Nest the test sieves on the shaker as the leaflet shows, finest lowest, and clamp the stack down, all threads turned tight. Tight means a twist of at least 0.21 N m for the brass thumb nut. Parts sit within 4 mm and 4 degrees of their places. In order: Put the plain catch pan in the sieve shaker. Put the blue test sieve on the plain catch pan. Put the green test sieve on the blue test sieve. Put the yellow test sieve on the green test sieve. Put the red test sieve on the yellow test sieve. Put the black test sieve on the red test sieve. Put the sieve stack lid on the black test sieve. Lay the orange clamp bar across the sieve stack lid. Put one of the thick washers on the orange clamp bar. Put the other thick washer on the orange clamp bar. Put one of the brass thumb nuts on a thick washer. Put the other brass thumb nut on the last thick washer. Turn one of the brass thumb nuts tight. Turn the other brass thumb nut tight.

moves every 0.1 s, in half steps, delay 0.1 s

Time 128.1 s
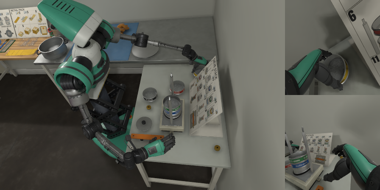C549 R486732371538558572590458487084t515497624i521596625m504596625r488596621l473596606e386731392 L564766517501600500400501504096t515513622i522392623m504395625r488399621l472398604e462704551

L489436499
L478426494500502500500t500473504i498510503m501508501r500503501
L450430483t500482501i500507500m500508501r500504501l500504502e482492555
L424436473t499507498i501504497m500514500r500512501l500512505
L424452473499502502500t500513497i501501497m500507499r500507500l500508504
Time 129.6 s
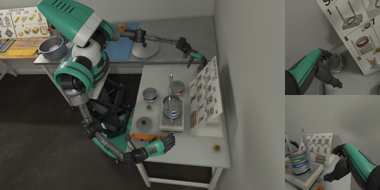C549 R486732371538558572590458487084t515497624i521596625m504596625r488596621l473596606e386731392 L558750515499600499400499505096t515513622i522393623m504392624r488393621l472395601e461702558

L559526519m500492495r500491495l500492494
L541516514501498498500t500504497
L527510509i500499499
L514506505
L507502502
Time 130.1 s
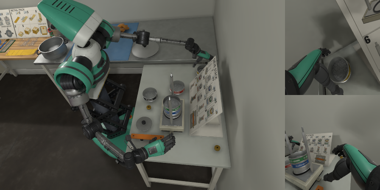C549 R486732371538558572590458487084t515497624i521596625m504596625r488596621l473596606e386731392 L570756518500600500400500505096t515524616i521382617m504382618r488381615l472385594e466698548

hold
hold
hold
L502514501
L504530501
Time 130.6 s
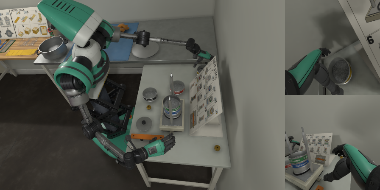C549 R486732371538558572590458487084t515497624i521596625m504596625r488596621l473596606e386731392 L570757518500600500400500504096t515524616i521382617m504382618r488381615l472385594e466698547

L502542499
L500540500t500499501i500503502m500503502r500503502l500503502
L500536500t500496503i500505503m500505503r500505503l500505504
L500528500i500505503m500505503r500505503
L500516500t500496502i500504502m500503502
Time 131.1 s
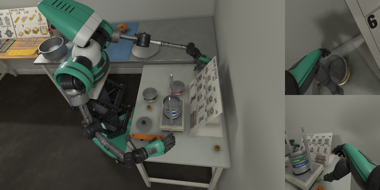C549 R486732371538558572590458487084t515497624i521596625m504596625r488596621l473596606e386731392 L571766518500600500400500504096t515521618i521386619m504386621r488386617l472389597e467699541

Lt500497501
Lt500499501i500499500
Lt500496501i500503501m500502500
Lt500501500i500500501m500500501
Lt500496503i500506504m500506504r500506504l500506504
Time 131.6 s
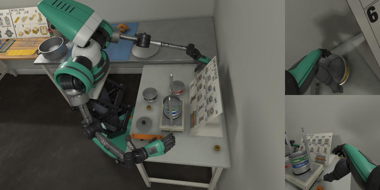C549 R486732371538558572590458487084t515497624i521596625m504596625r488596621l473596606e386731392 L571767518500600500400500504096t515517620i521389621m504388622r488387618l472390598e467699541

Lt500492504i500510504m500511503r500511504l500509506
Lt500488504i500514504m500513502r500512503l500510506
Lt501494502i500502501m501500500r500506501l500504503
Lt501483504i500504501m500500501
Lt500474505i500510503m500503501
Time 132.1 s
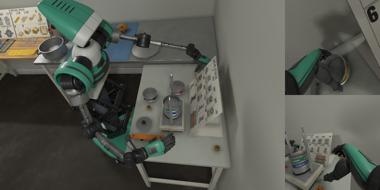C549 R486732371538558572590458487084t515497624i521596625m504596625r488596621l473596606e386731392 L571767518500600500400500504096t515514622i521392623m504394625r488398622l472399604e467699541

Lt500472505i500515504m500507501
Lt500475504i499516505m500509501r500504501
Li499517505
hold
hold
hold
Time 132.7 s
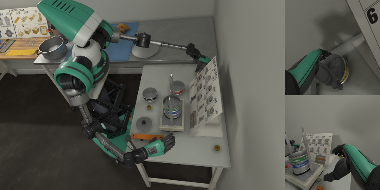C549 R486732371538558572590458487084t515497624i521596625m504596625r488596621l473596606e386731392 L571766518500600500400500504096t515513623i521391623m504394625r487398622l472399604e467699541

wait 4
L500500500
L500498500
L500494500
L500490500
L500486500
L500484500
Lt499475504m501508501r501503500
L500494500
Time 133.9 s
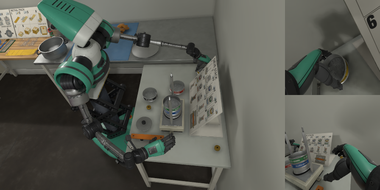C549 R486732371538558572590458487084t515497624i521596625m504596625r488596621l473596606e386731392 L571764518500600500400500504096t515513623i521391623m504394625r487398622l472399604e467699542

hold
hold
hold
L498476501
L498454499
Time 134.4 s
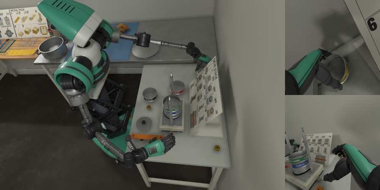C549 R486732371538558572590458487084t515497624i521596625m504596625r488596621l473596606e386731392 L571763518500600500400500504096t514513623i521391623m504394625r488398622l472399604e467699543

L487434497
L471428493
L442430485500502500500e475508577
L415440476t500476504i498518505
L395450471501504502500
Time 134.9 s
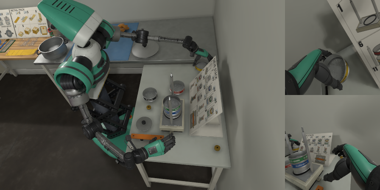C549 R486732371538558572590458487084t515497624i521596625m504596625r488596621l473596606e386731392 L561747515501600500400501505096t514513622i521392623m504394625r488398622l472399604e462700559

L390450470
L392450469501504502500
L392452469
L392454469499504504500e474492542
L392452467e478490535
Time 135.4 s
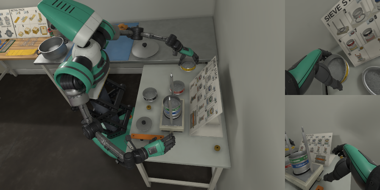C549 R486732371538558572590458487084t515497624i521596625m504596625r488596621l473596606e386731392 L534735508501600500400501507096t514513622i521392623m504395625r488399622l472399604e453702573

L393454465499504504500e484492525
L395454458501504502500e492496515
L398462447501504502500
L405466433501504502500
L417474417
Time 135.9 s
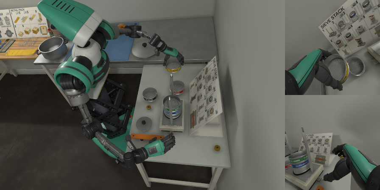C549 R486732371538558572590458487084t515497624i521596625m504596625r488596621l473596606e386731392 L508725497501600500401501510096t514513622i521392623m504395625r488399622l472399604e452701575

L429480405501504502500
L438488395501506502500
L443492391501506502500
L445494390501504502500t501476504i498517504m500506500e535510399
L445492390501504502500e530504398
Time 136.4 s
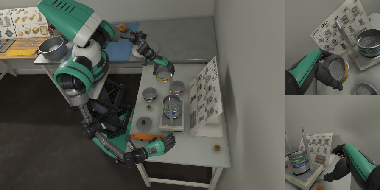C549 R486732371538558572590458487084t515497624i521596625m504596625r488596621l473596606e386731392 L492722472500600500401500514096t514513622i521392623m504395625r488399622l472399604e460706554

L445492390500506500500e523500394
L445492390e514500392
L449492389498504501500e513484397
L460494391498504501500m501508501r501503501e522456407
L493498398500506500500e530432426
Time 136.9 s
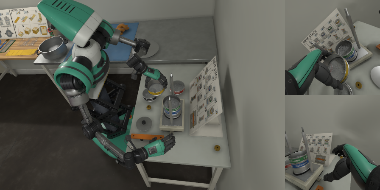C549 R486732371538558572590458487084t515497624i521596625m504596625r488596621l473596606e386731392 L479720445500600500402500517096t515513622i520393623m504394625r488399622l472399604e465703528

L532504411e528420445
L570506437498502501500e523432469
L592508465e513456486
L591508484t499477504r501504501
L578506491
